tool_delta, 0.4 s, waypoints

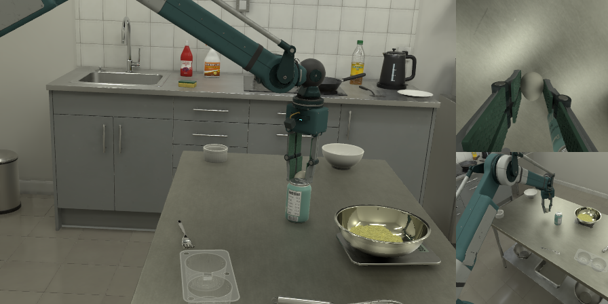R 244 551 1623, 0 100 1, 73 1 -68, 41. Camera 1520, 1 29 96, 100 -4 0

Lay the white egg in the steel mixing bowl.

R460599413500500500497
